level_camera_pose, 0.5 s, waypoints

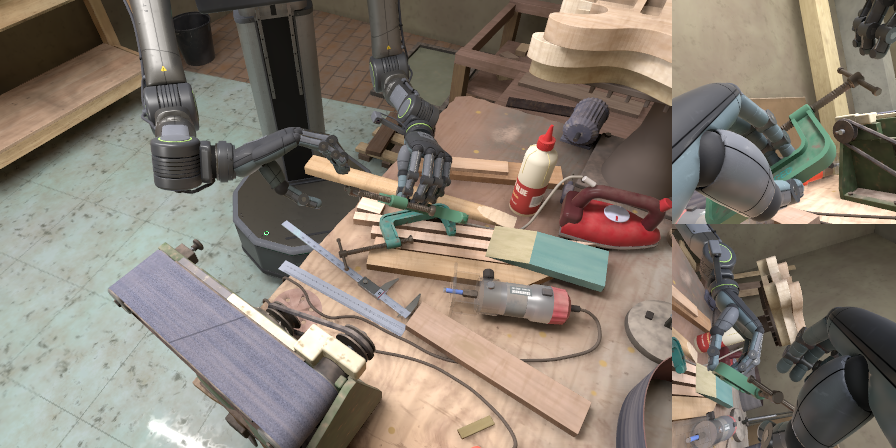R -54 533 569, 74 64 -23, 61 -47 64, 55, tips 18 19 148, 25 92 149, 5 92 149, -15 93 145, -33 95 130. L 94 636 625, -31 54 -78, -27 74 61, 20, tips 18 -38 148, 26 -76 149, 5 -75 149, -15 -74 145, -33 -73 129. Camera 1495, -5 75 66, 100 7 0
R486633392574564477561453564055t500500500i500500500m500500500r500500500l500500500 L523659406469554422473574561020t500500500i500500500m500500500r500500500l500500500

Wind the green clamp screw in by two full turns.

R497638392572566481562449559040t500506500i500492500m500491500r500491500l500493500 L523659406469553421473574561004t503469488i499517494m500506498r501502499
